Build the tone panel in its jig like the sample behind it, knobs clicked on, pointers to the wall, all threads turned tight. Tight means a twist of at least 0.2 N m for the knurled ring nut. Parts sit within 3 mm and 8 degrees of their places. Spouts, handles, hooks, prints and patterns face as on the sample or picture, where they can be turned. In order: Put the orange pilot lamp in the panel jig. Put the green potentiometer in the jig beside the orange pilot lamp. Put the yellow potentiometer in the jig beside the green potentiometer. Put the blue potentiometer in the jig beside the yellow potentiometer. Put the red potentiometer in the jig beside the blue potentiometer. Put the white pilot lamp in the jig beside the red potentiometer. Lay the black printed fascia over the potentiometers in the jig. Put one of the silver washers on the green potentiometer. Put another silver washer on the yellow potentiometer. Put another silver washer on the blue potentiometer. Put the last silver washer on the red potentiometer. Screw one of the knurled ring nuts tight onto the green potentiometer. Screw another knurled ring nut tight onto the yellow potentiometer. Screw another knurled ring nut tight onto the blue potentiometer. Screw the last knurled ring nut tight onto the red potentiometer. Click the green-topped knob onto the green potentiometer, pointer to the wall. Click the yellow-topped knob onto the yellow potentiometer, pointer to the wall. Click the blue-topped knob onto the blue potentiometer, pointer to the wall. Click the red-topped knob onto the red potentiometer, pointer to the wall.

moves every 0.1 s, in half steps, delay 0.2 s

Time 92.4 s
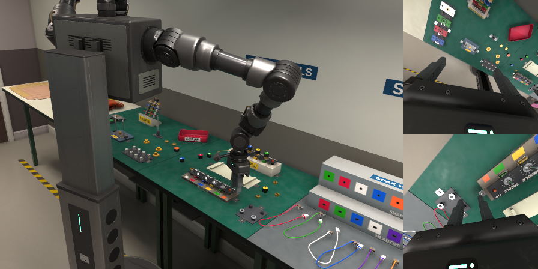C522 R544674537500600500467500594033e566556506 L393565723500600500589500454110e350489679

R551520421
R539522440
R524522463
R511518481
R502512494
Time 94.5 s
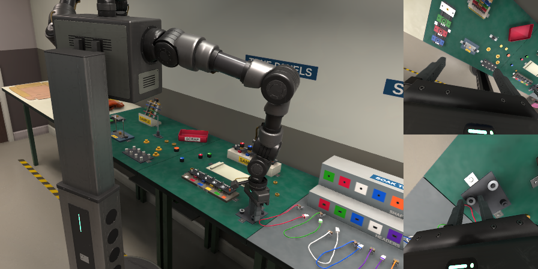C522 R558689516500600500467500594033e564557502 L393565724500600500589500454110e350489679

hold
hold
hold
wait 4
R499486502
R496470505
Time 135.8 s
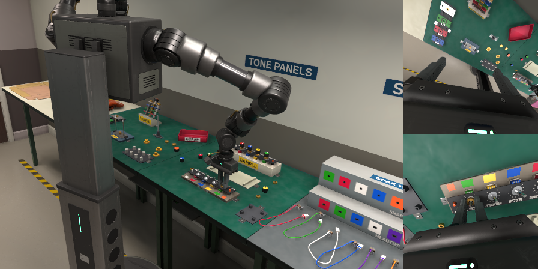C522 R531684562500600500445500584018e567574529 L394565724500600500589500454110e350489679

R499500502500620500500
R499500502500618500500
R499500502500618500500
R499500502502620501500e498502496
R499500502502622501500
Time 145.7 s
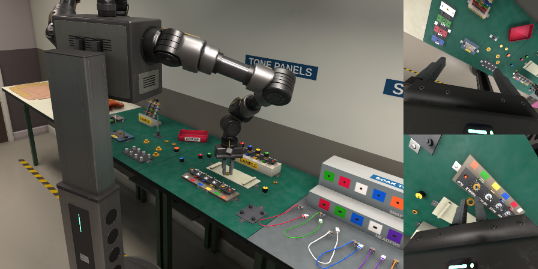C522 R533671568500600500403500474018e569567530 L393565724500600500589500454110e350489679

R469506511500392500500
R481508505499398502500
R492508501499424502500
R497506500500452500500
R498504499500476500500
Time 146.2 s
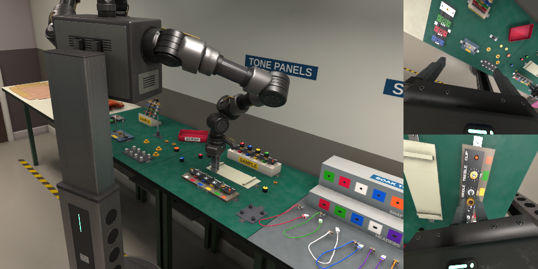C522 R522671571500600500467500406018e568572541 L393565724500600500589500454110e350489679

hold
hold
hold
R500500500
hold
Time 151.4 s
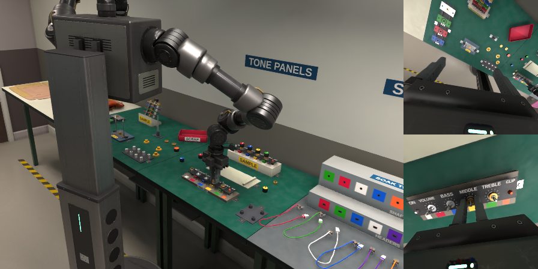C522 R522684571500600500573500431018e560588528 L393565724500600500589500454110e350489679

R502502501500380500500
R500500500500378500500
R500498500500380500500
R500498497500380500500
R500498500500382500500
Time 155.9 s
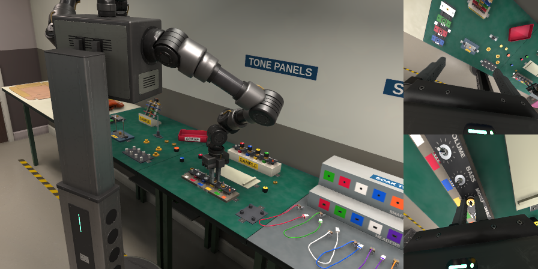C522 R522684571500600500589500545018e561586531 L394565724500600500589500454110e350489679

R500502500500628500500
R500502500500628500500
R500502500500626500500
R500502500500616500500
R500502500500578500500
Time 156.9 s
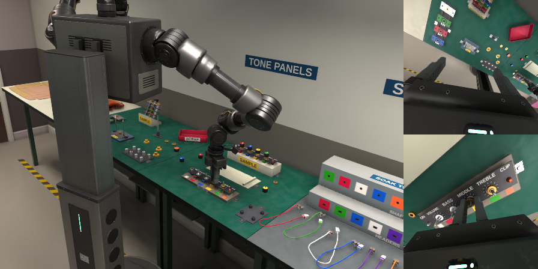C522 R522684571500600500544500410018e559589527 L393565724500600500589500454110e350489679

R500502500500376500500
R500500500500372500500
R500500500500372500500e509490512
R500500500500374500500
R500500500500372500500
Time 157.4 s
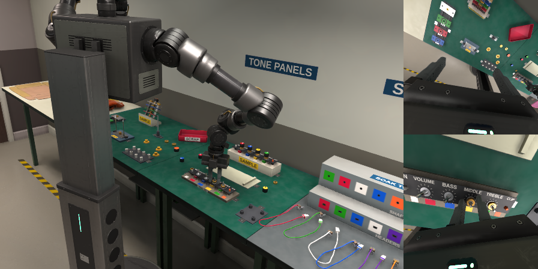C522 R522684571500600500598500478026e560587529 L394565724500600500589500454110e350489679

R501498498500374500500
R500498500500374500500
R500500500500374500500e507490513
R498500499500372500500
R500500500500372500500
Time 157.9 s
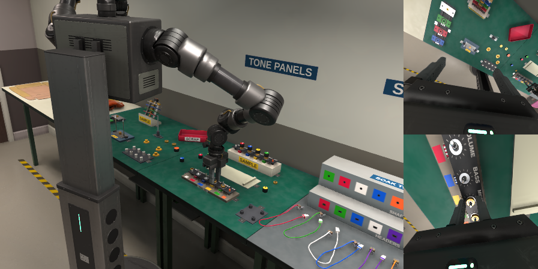C522 R522684571500600500563500578026e562585531 L394565724500600500589500454110e350489679

R500500500500374500500
R500500500500374500500
R500500500500374500500
R500500500500374500500e506488515
R500500500500372500500
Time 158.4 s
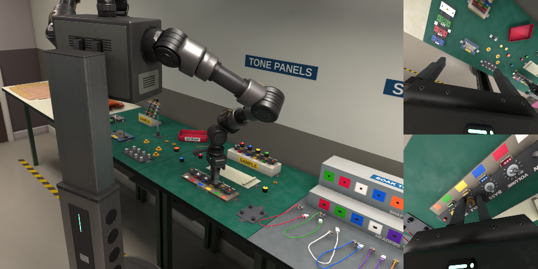C522 R522684571500600500458500591026e563583534 L393565724500600500589500454110e350489679

R500498500500374500500
R498500499500374500500
R500500500500374500500
R500500500500374500500
R500498500500374500500e506490515
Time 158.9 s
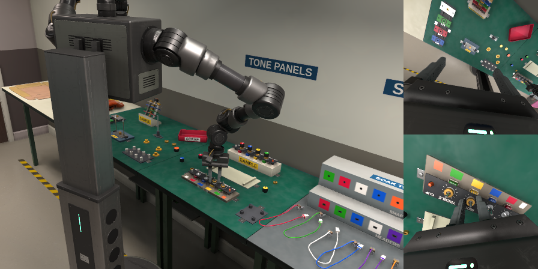C522 R522684571500600500400500501026e564581537 L393565724500600500589500454110e350489679

R498500499500374500500
R499500502500374500500
R500500500500372500500
R500500500500390500474
R500500500500472500500
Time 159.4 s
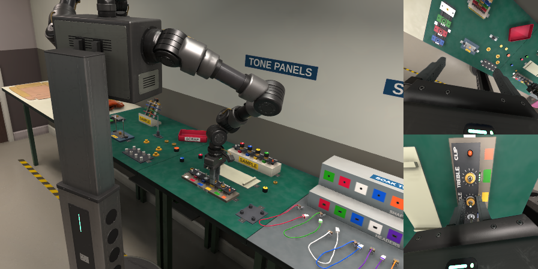C522 R522684571501600500466500406026e565579541 L393565724500600500589500454110e350489679

R500500500500564500500e498502499
R500500500500616500500
R500500500500626500500
R500500500502626501500
R500500500502626501500
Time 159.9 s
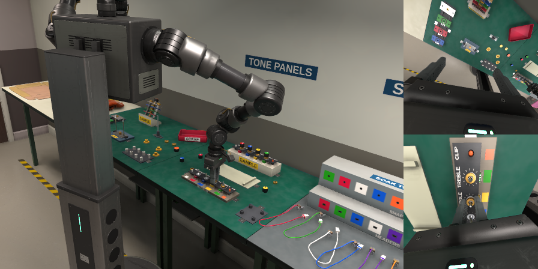C522 R522684571501600500438500422018e565579540 L394565724500600500589500454110e350489679

R500500500500628500500e497506490
R500500500500626500500
R500500500500628500500
R500500500500628500500
R500500500500628500500
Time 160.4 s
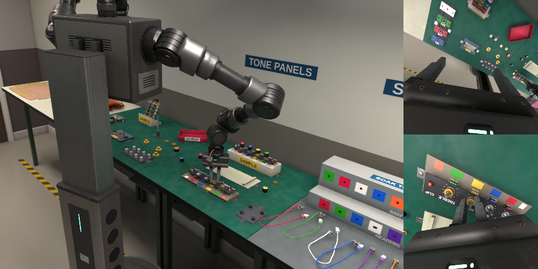C522 R522684571500600500402500522018e564581537 L394565724500600500589500454110e350489679

R500500500500628500500e498504493
R500500500501626498500
R500500500501626498500
R500500500500626500500
R500500500500628500500
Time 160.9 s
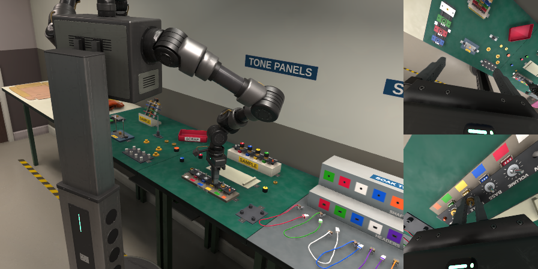C522 R522684571500600500477500597018e563583534 L393565724500600500589500454110e350489679

R500500500500628500500
R500500500500628500500e498504493
R500500500500626500500
R500500500501628498500
R500500500501628498500
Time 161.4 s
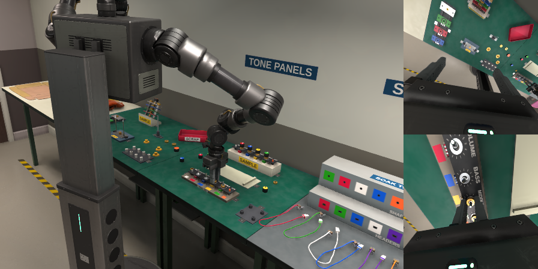C522 R522684571500600500578500563018e561585532 L393565724500600500589500454110e350489679

R500500500500628500500
R500500500500628500500
R500500500500626500500e496506495
R500500500500626500500
R500500500500620500500
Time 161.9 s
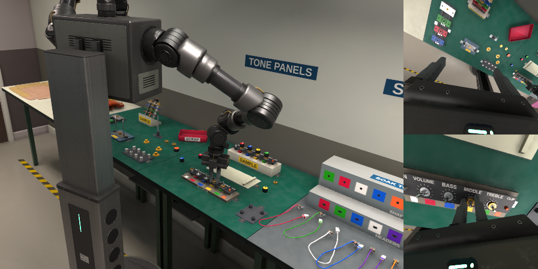C522 R522684571500600500590500457018e560588529 L393565724500600500589500454110e350489679

R500500500501580498500
hold
hold
R500500500500500500500
hold
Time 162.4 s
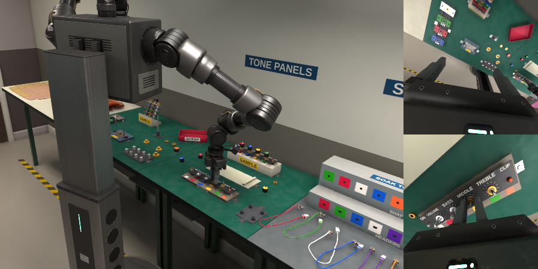C522 R522685571500600500543500410018e559589527 L393565724500600500589500454110e350489679

R500500500500474500510
R500500500500426500508
R500500500500390500500
R500500500500374500500e507488513
R500500500500372500500
R500500500498372499500
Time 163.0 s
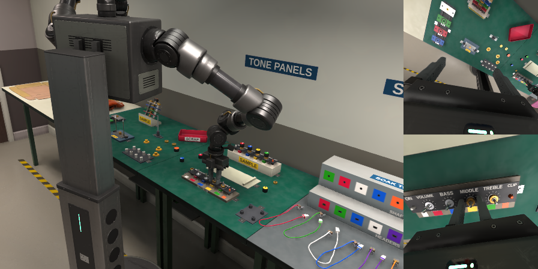C522 R522685571500600500584500445026e559588528 L393565724500600500589500454110e350489679

R500500500498374499500
R500498500500374500500
R500500500500374500500
R500500500500372500500e507488513
R500500500500372500500
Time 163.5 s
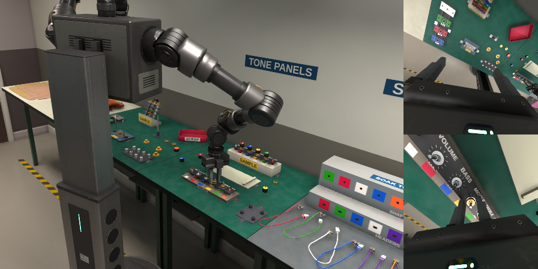C522 R522684571500600500586500552026e561586531 L393565724500600500589500454110e350489679

R501498498500374500500
R498500499500374500500
R500500500500374500500
R500500500500372500500
R500500500500372500500e508490516
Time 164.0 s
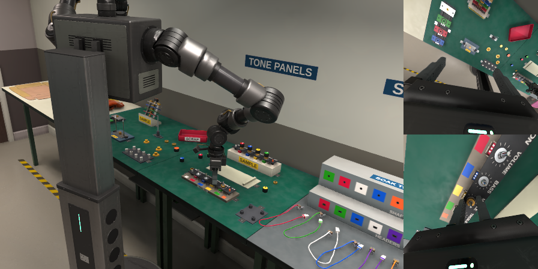C522 R522685571500600500491500600026e562584533 L393565724500600500589500454110e350489679

R500500500500372500500
R500498500500374500500
R500498500500374500500
R500500500500374500500
R498500499500374500500
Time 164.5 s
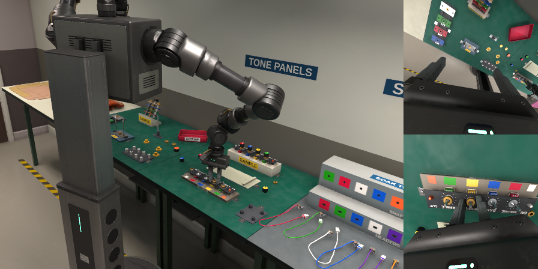C522 R522684571500600500406500535026e564582536 L394565724500600500589500454110e350489679

R500500500500374500500e503490515
R500500500500372500500
R500500500500374500500
R498500499500372500500
R500500500500374500500
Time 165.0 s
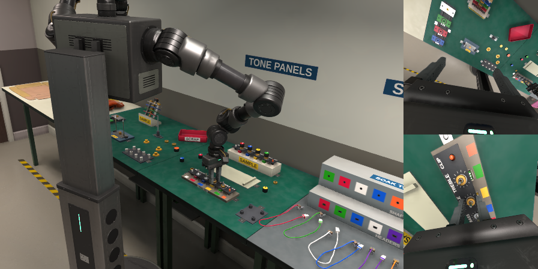C522 R522684571500600500428500431026e565580539 L393565724500600500589500454110e350489679

R500500500500428500474
R500500500500522500500e500500503
R500500500500594500500
R500500500500622500500
R500500500500628500500
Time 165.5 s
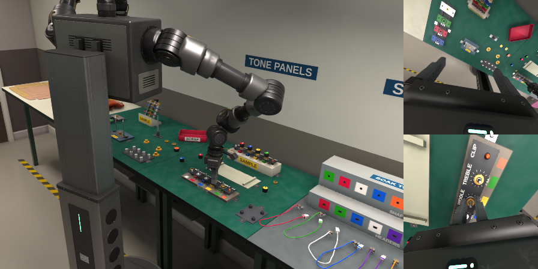C522 R522685571500600500466500406018e565579541 L393565724500600500589500454110e350489679

R500500500500628500500
R500500500500628500500e497504490
R500500500501626498500
R500500500501628498500
R500500500500626500500
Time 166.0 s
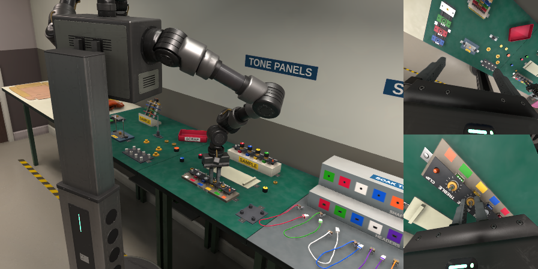C522 R522685571500600500401500489018e564581538 L393565724500600500589500454110e350489679

R500500500502626501500
R500500500500626500500e497506490
R498500499500626500500
R498500499500626500500
R498500499500628500500
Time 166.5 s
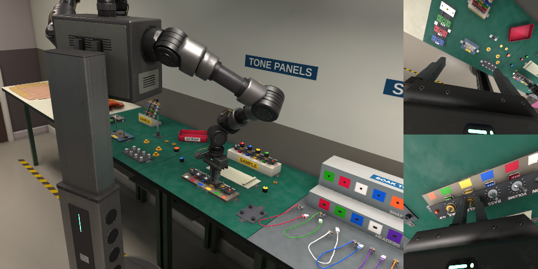C522 R522685571500600500446500584018e563583535 L394565723500600500589500454110e350489679

R499500502500628500500e496506495
R499500502500628500500
R500500500500628500500
R500500500500628500500
R501500498500630500500
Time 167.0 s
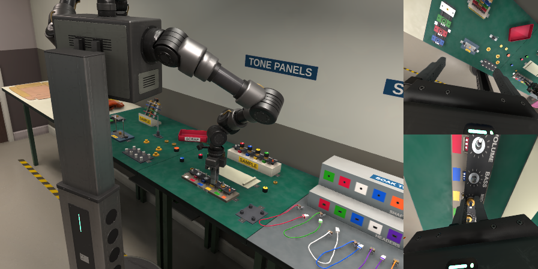C522 R522685571500600500551500586018e562585532 L393565724500600500589500454110e350489679

R500500500500628500500e496506495
R500500500500630500500
R500500500500630500500
R498500499500628500500
R500500500500602500500
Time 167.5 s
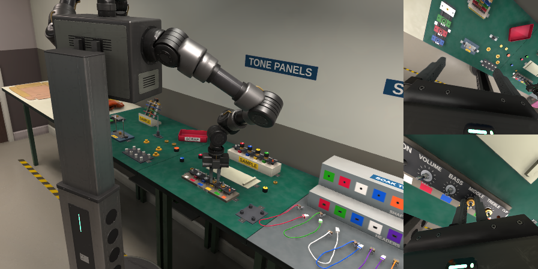C522 R522685571500600500600500491018e560587530 L393565724500600500589500454110e350489679

R500500500500554500500
R500500500500518500500
hold
hold
hold
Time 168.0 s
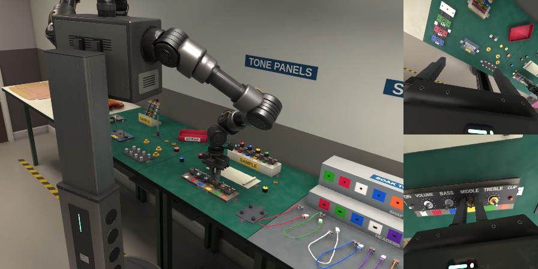C522 R522685571500600500579500439018e559588528 L393565724500600500589500454110e350489679

R498500499500530500500
R498500499500556500500
R500500500500546500500
R502500501500520500500
R500500500
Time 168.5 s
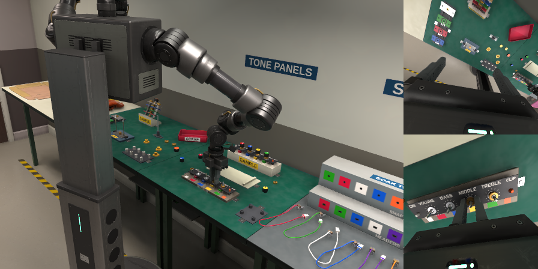C522 R522685571500600500563500422018e559589528 L393565724500600500589500454110e350489679

hold
hold
R500500500500500500514
hold
hold
hold
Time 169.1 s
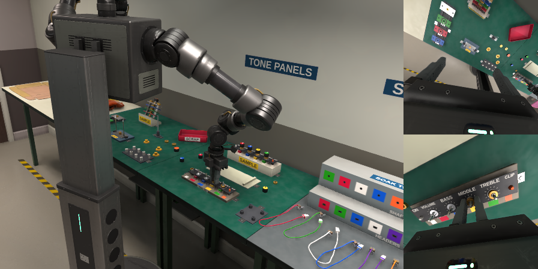C522 R522685571500600500560500420018e559589527 L393565724500600500589500454110e350489679

hold
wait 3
R500488500500490500500
R500474500500474500500
R504456501500450500500
R513446503500428500500e523464510
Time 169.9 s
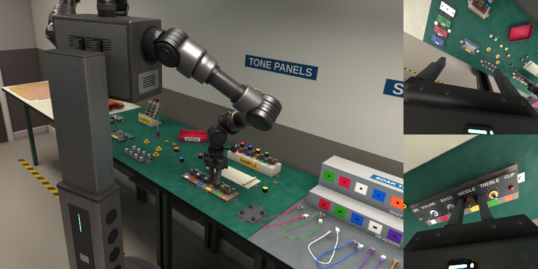C522 R522683571500600500564500423032e560588528 L393565724500600500589500454110e350489679

R535454507500410500500e525456504
R559468512500400500500e522454497
R585486517498394499500
R603500521500394500500
R609508523500394500500
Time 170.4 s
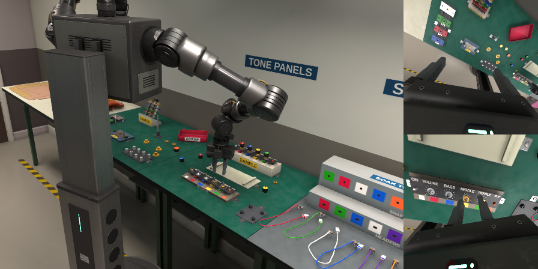C522 R528673573500600500597500475032e564579528 L393565724500600500589500454110e350489679

R613510524500394500500
R611512522500392500500
R610512524500394500500
R610512524501392498500
R609514523501392498500
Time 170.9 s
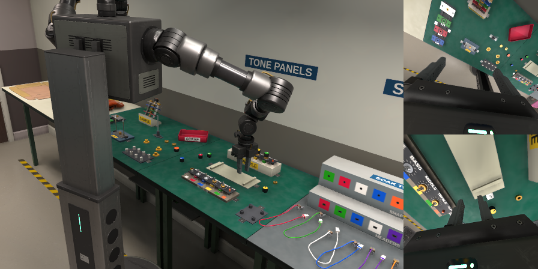C522 R556675578499600500578501563032e567573528 L394565724500600500589500454110e350489679

R604516522501394498500e505496546
R600520521501394498500e503498558
R584522519501394498500
R560524511500400497500
R535522507500416497500
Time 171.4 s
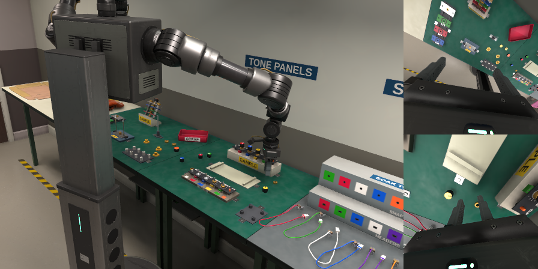C522 R583679584499600500495500600032e568571538 L394565723500600500589500454110e350489679

R516518502500438500500
R504510501500464500500
R501506498501484498500
hold
hold
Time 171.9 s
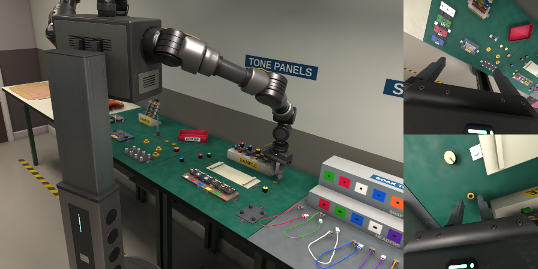C522 R592684586500600500436500577032e567573547 L393565724500600500589500454110e350489679

hold
R500510500
R500520500497500500500
R499530502
R499532502
